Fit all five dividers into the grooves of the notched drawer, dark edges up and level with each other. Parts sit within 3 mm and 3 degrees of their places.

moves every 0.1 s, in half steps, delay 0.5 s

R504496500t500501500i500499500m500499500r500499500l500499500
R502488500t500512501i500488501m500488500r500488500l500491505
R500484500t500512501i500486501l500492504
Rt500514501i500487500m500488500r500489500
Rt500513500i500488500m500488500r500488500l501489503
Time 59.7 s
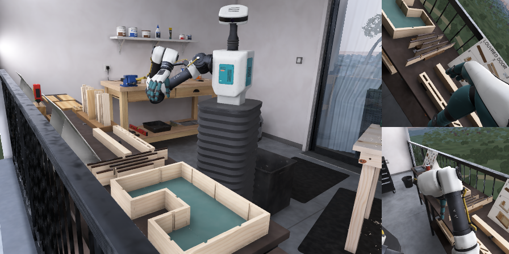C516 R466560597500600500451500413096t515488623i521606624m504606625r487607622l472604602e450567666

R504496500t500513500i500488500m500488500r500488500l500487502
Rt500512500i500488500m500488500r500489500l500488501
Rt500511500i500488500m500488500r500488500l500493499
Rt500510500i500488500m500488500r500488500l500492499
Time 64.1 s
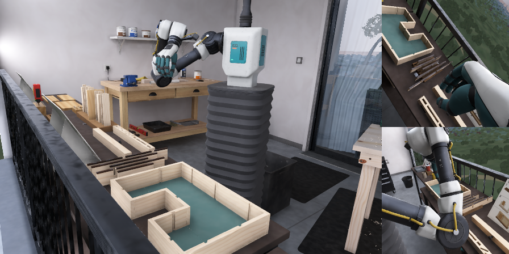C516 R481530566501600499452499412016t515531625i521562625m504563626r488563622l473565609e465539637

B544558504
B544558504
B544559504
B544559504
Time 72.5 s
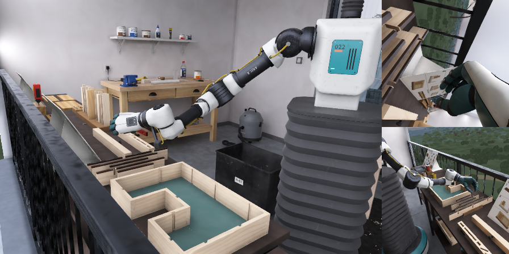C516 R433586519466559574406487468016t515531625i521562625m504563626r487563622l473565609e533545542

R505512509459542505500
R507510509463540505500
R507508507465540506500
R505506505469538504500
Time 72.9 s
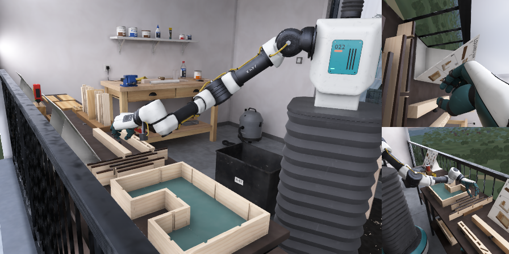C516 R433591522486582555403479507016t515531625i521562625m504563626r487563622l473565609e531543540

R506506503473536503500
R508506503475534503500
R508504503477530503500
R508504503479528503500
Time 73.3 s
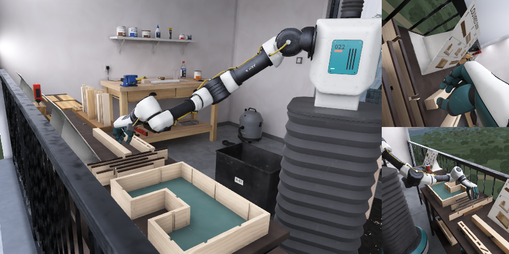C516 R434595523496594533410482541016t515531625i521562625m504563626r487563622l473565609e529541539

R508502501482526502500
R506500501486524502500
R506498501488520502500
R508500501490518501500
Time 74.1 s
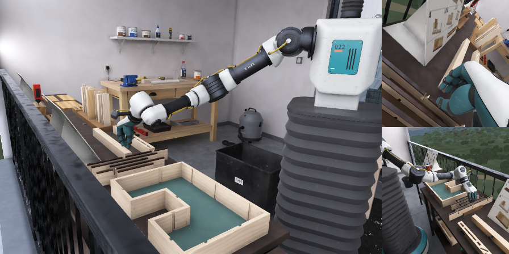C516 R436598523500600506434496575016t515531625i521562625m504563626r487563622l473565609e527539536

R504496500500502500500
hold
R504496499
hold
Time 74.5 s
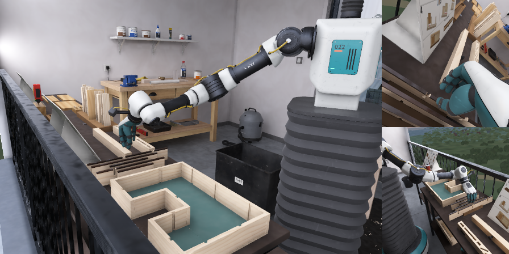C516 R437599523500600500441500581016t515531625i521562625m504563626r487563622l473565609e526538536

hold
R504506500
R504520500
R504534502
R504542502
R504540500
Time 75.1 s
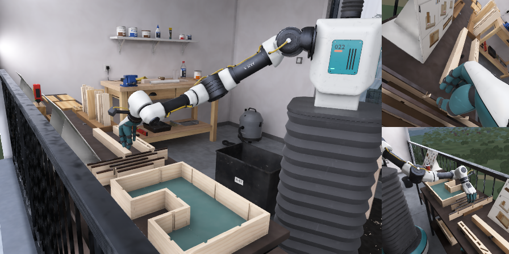C516 R437599523500600500442500581016t515531625i521562625m504563626r487563622l473565609e526538536

R504530500
R504520500
R504514500
R504506499
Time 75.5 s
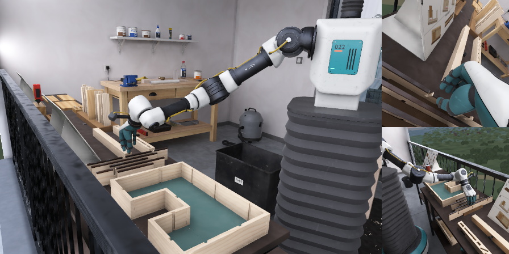C516 R437607523500600500442500581016t515531625i521562625m504563626r487563622l473565609e528542531

hold
hold
Rt500506500i500495500m500495500r500494500l500494500
hold
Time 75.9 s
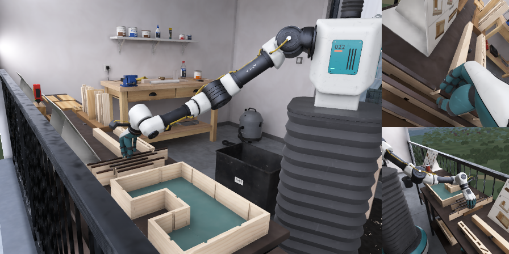C516 R437612523500600500442500581016t515531625i521562625m504563626r487563622l473565609e528544526

Rt500506500i500495500m500494500r500494500l500494500
Rt500506500i500495500m500494500r500494500l500494500
Rt500501500i500495500m500494500r500494500l500494500
Rt500504499i500499500m500499499r500498499l500495500
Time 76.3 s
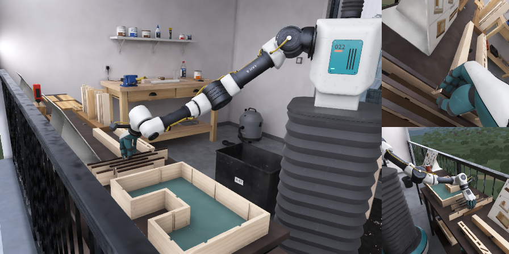C516 R437613523500600500442500581011t515534625i521560625m504560626r487560622l472562610e528544525

Rt501510496i500498498m500499498r500497499
Rt502517494i500496498m500498498
Rt502518493i499494497m500496498l501498499
Rt502517494r501496498
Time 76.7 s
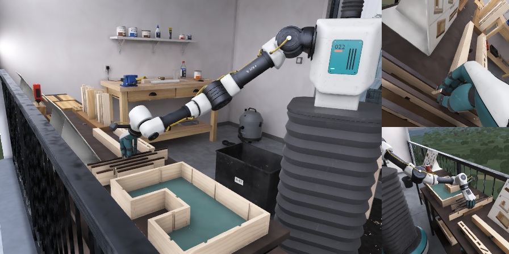C516 R437612523500600500442500581005t515535626i521556626m504555626r487555623l472555610e528544525

hold
hold
Rr501497499
hold
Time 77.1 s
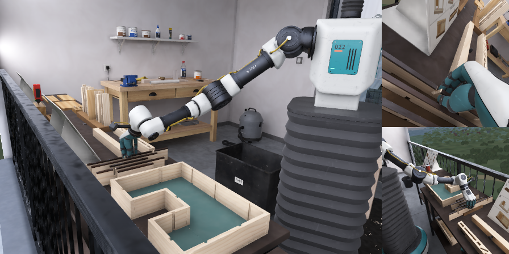C516 R437613523500600500442500581004t515537625i521555625m504556625r487555623l472554610e528544525

R504494502
hold
hold
R504490500
R504482500
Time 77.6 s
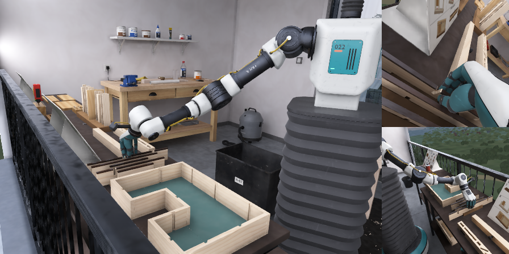C516 R437613523500600500441500581003t515537625i520555625m504555625r488555622l472553609e529544525

R504468500
R504450500
R504430500
R504416500
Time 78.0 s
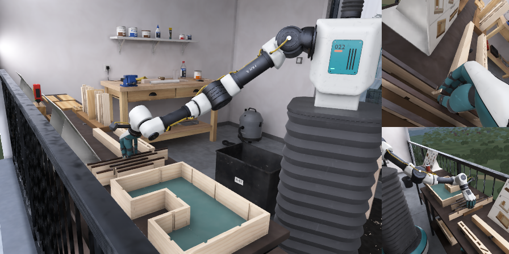C516 R437612523500600500441500581003t515537625i520555625m504555625r488555622l472553609e528544526

R504410497500498500500t499515495i500490497
R511426479498490500500
R519446458498480500500
R528460435500466500500
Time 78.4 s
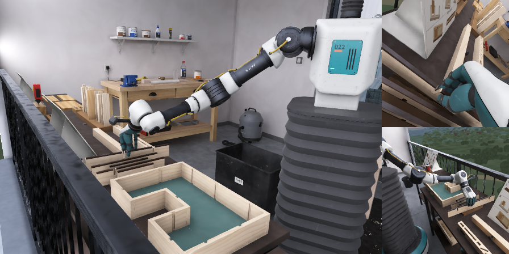C516 R437603523500600500442500581003t516538624i520557625m504555625r488553622l473552609e527540534

R534470420500458500500
R539476410500452500500
R544482409500450500500
R550488409500446500500
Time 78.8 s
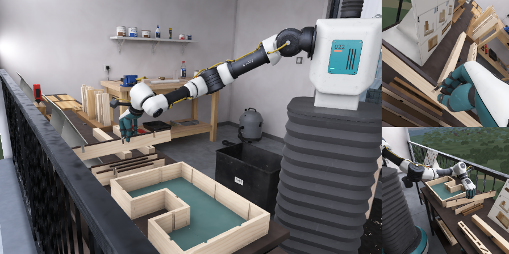C516 R439589519499600500436500577003t516538625i521557626m504555625r488553622l473552609e524529545

R555492412500446500500
R559494415498446500500
R565496419498448500500
R572498424498448500500t498515495
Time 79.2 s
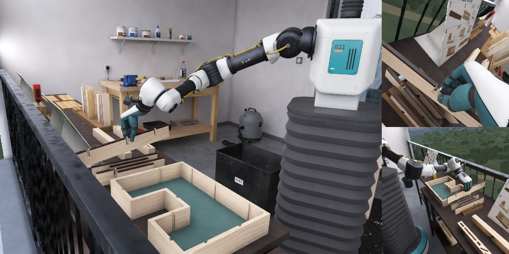C516 R446584501499600500414499551003t516538625i521557626m504555625r488553622l473552609e524525549

R575498429498448500500
R581500430498448500500
R587502434498448500500
R593506437498448500500
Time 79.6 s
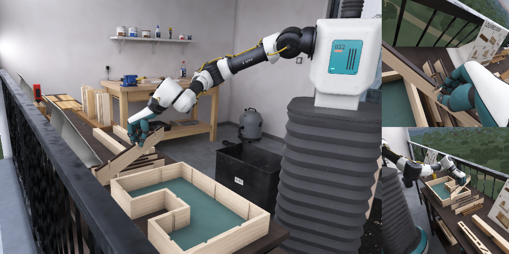C516 R459584483498600500401499513003t516538625i521557626m504555625r488553622l473552609e525527551

R594510441500448500500
R591514447500452500500
R585518452498456500500
R567522462498464500500
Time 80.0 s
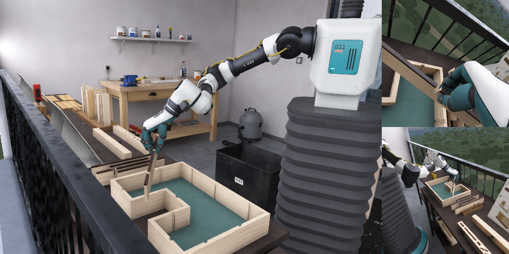C516 R476584469499600498403498475003t515538625i521557626m504555625r488553622l473552609e529532552

R548522474498476500500
R526520485500488500500
R509516493
R502510498t498515494m501497499
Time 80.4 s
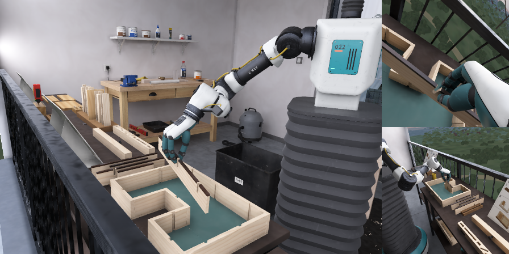C516 R495587458499600498418498443003t515538625i521557626m504555625r488553622l473552609e540547550

hold
hold
R502496498
hold
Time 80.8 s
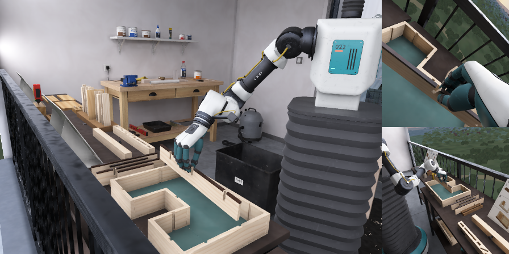C516 R502592454499600497425498434003t515538625i521557626m504555625r488553622l473552609e548555547

hold
R500498496
hold
R500498496
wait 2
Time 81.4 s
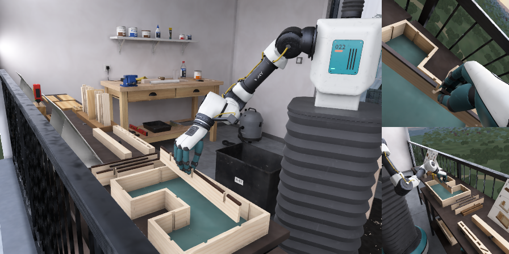C516 R502593455499600497425498434003t515538625i521557626m504555625r488553622l473552609e548555547

R502498498
R502498498498498500500
R504500500496496498500
R504502502494496497500
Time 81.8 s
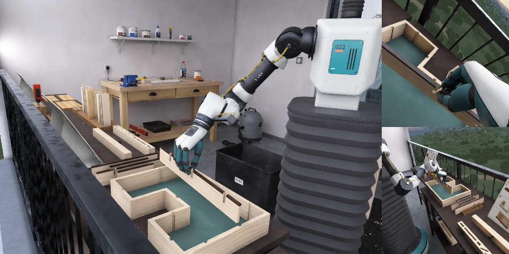C516 R501593454499600497425498434003t515538625i521557626m504555625r488553622l473552609e549556546

R504504502492496497500
R504506502
R502506500
R502508498t497515494m500498499r500499499
R502508496
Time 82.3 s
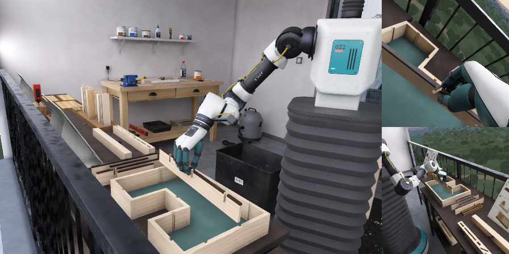C516 R502593454501600495426497433003t515538625i521557626m504555625r488553622l473552609e547553549

R502504496
R500500498
hold
hold
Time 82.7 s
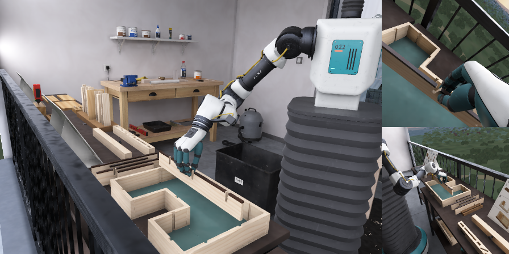C516 R502596455502600493427496432003t515538625i521557626m504555625r488553622l473552609e547553551

hold
R502492498498500498500
R502488498498502498500
R502496498
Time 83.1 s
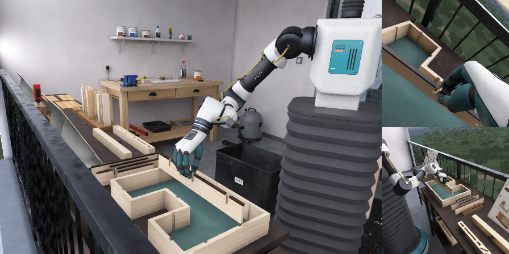C516 R502597455502600493427496432003t515538624i521557626m504556625r488554622l473552609e548553550

R502506498
R502512496
R502512498
R502512498t498514495r500499500
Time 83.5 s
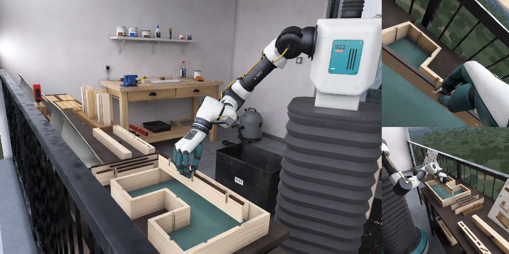C516 R502596455502600492426496432003t515538624i521557626m504556625r488554622l473552609e547552551

R502512498
hold
R500500498
hold
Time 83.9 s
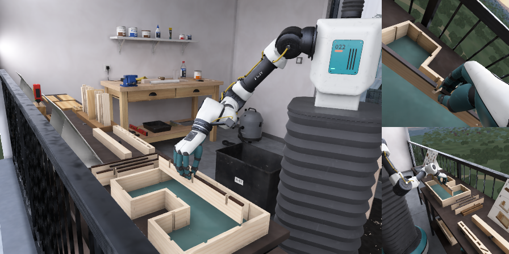C516 R502598455503600492426496433003t515538624i521557626m504556625r488554622l473552609e549554550

hold
R502490498502500500500
R502486498504502502500
R502494498504500502500
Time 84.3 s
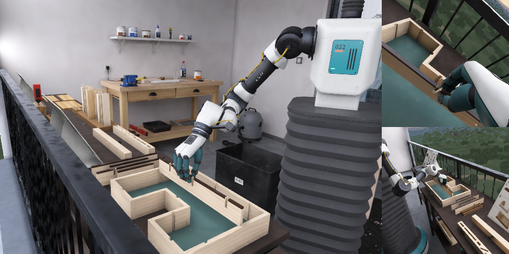C516 R502600455503600492426496433003t515538624i521557626m504556625r488554622l473552609e550556549

R502506498
R500514498
R502514498
R502508500
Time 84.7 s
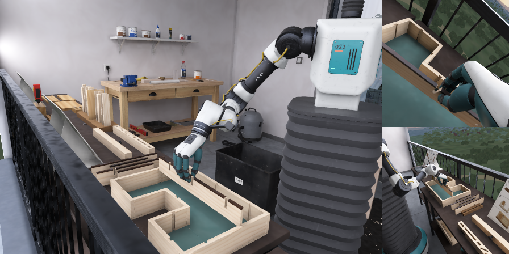C516 R502599455502600493426497433003t515538624i521557626m504556625r488554622l473552609e550556549

hold
hold
R502498498m500498500l501499500
hold
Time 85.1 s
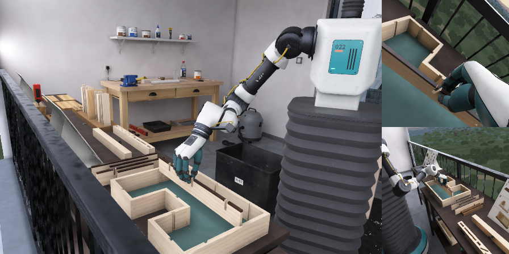C516 R502602455502600494426497433003t515538624i521557626m504556625r488554622l473552609e552558548

R502500498
R502504498
R502512498
R502518498
R502524498498502500500
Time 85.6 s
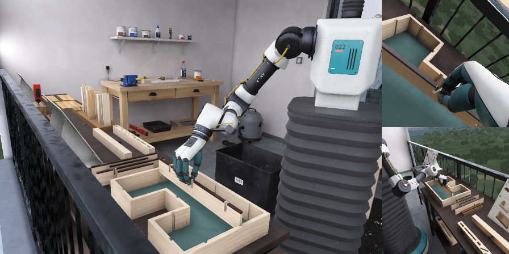C516 R502602455502600494426497433003t515538624i521557626m504556626r488554622l473552609e553558548

R500526498
R500526498500500500500
R502522498
R502518498
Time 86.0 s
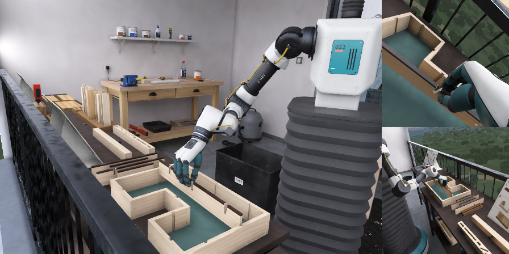C516 R502605455502600494426497433003t515538624i521557626m504556626r488554622l473552609e555559547

R502512498
R502504498
hold
hold
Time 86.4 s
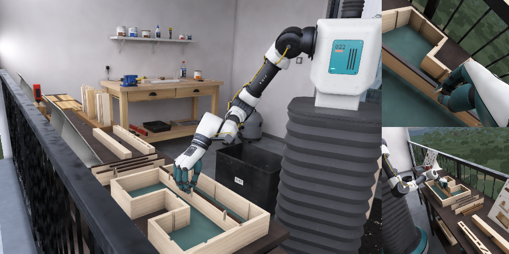C516 R502611455502600494426497433003t515538624i521556626m504556626r488554622l473552609e558562545

Rt499507498i500495498m500499499
Rt500499500i500499500m500499500r500499500l499500500
Rt500498500i500502500m500502500r500502500l500502500
Rt500496500i500504500m500505500r500505500l501503500
Rt500494500i500507500m500508500r500509500l500512500
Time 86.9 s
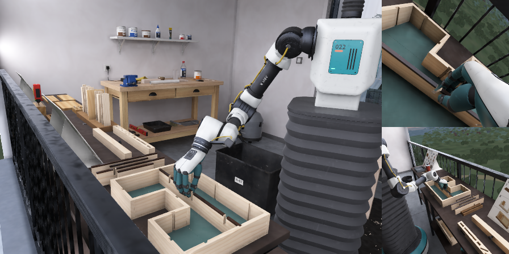C516 R502613455502600493426497433004t515537625i521557626m504556626r488554622l473552609e559563544

Rt500495500i500506500m500506500r500508500l500507500
R500498498t500498500i500502500l499509500
Rm500500499
R500492498
R502482498
